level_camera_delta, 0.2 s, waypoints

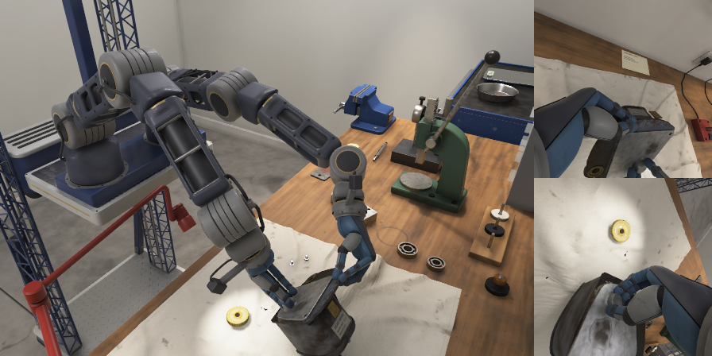R 27 598 525, 67 66 -35, -23 63 75, 17, tips 13 23 104, 19 53 105, 3 53 105, -10 48 102. L 125 546 531, -60 34 -73, -74 -58 34, 0, tips 13 -33 104, 18 -38 104, 1 -43 104, -10 -43 101. Camera 704, -1 54 84, 100 1 0

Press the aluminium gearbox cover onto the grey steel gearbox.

R500501500500502501502t500499500i500501500m500501500r500501500 L498510499503501502500t504470484i498515492m502507496r501502499
